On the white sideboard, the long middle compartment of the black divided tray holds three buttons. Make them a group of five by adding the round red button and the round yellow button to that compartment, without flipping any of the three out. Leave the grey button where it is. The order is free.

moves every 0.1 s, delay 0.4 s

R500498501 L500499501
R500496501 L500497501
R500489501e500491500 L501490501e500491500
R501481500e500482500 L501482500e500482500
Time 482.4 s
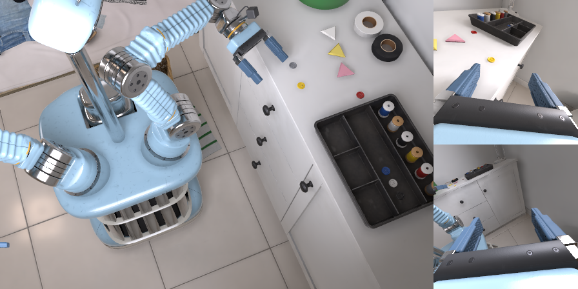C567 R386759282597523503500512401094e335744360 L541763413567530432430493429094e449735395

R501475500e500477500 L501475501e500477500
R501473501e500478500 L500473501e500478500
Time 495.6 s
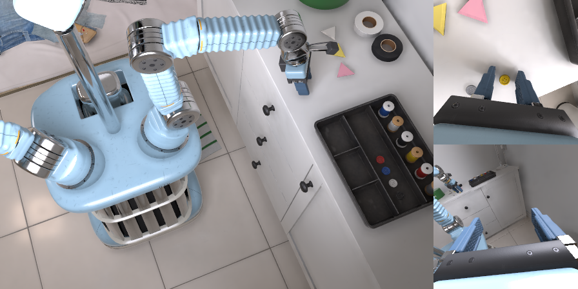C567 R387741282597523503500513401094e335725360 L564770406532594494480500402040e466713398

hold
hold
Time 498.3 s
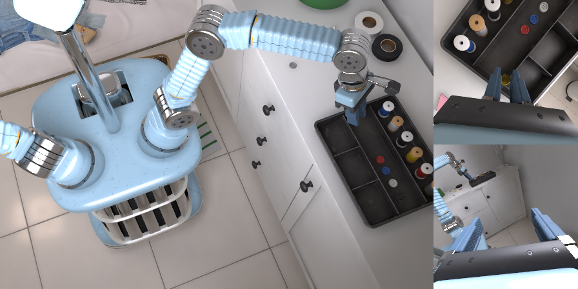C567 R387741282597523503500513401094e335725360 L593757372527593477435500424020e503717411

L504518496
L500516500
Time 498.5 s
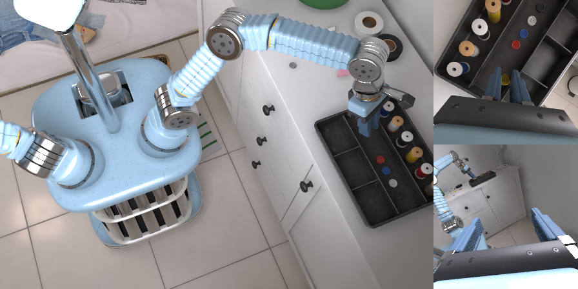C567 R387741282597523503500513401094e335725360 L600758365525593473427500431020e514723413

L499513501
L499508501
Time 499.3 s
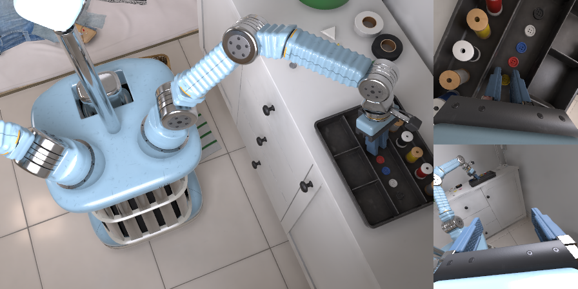C567 R387740282597523503500512401094e335725361 L605768359524592470422500437021e522727413

hold
hold
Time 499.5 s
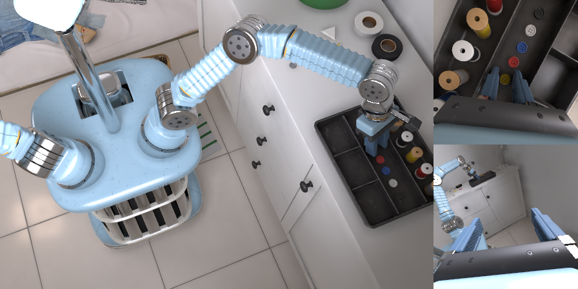C567 R387740282597523503500512401094e335725360 L605769358524593470422500437028e522727413

hold
hold
L499498501
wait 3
L499492500
L499484500e504504500
L499473501e507505499
L498466502500500500540
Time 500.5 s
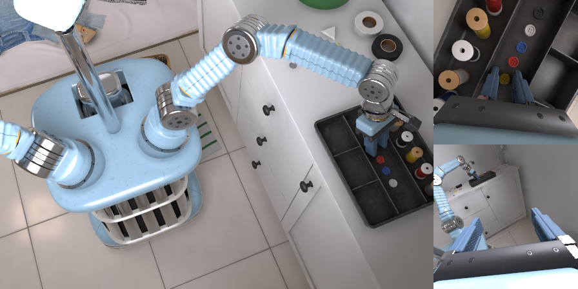C567 R387740282597523503500512401094e335725360 L605768359524593470422500437028e522727413

L489463504500500500540
L479464507500500500540
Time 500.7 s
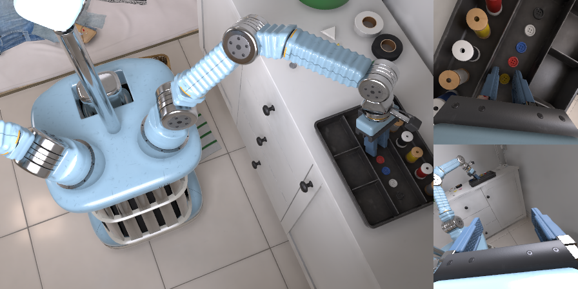C567 R387740282597523503500512401094e335725360 L605768358524593470422500437028e522727413

L467465512499500499540
L461469514499500499534
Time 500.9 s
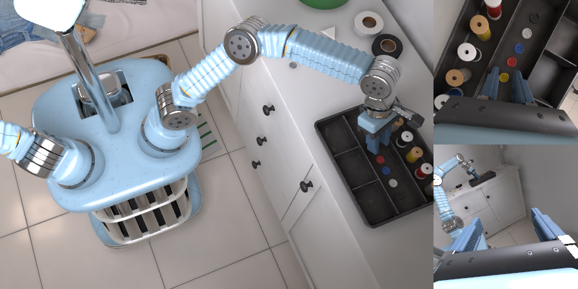C567 R387741282597523503500513401094e335725360 L605763359524592470422500437028e523728413

L465477512
L475485508
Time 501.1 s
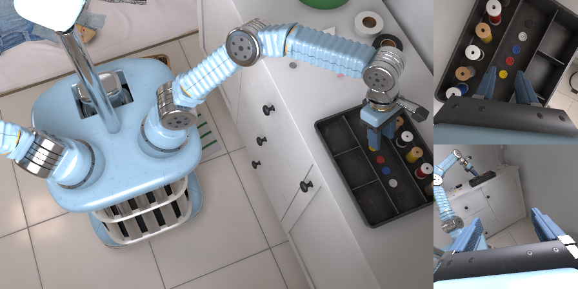C567 R387740282597523503500512401094e335725360 L603755359524593470422500437045e523728412

L487492505
hold
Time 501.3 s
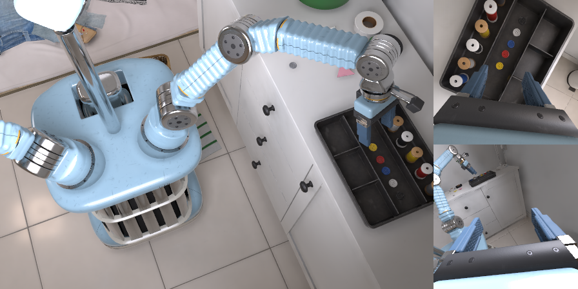C567 R387740282597523503500513401094e335725360 L597748361524592470422500437074e516724412

hold
hold
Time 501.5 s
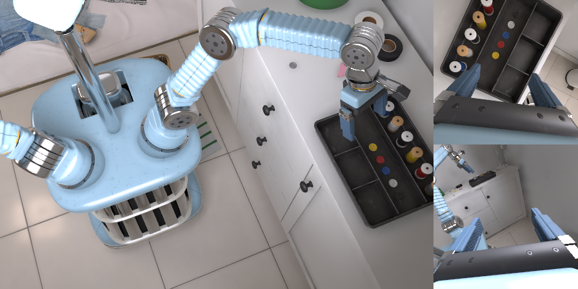C567 R387741282597523503500512401094e335725361 L589743364525592470422501437094e507719411

hold
hold
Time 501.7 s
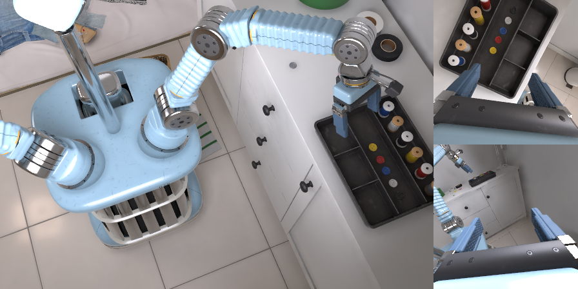C567 R387741282597523503500513401094e335725360 L586741365525592470422500437094e503717410

hold
hold
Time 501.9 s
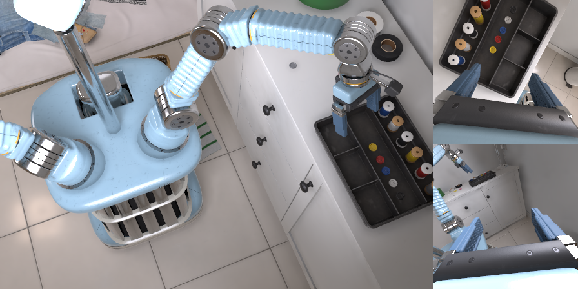C567 R387741282597523503500513401094e335725360 L586741365525592470422500437094e503717410

hold
hold
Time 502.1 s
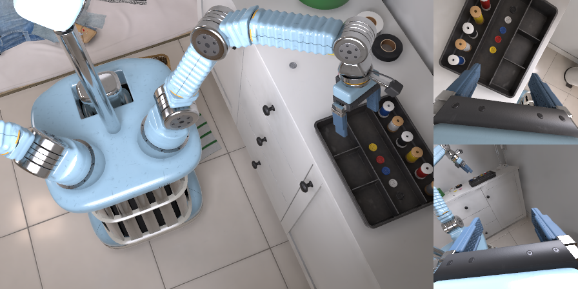C567 R387741282597523503500513401094e335725360 L586741365525592470422500437094e503718410

hold
hold
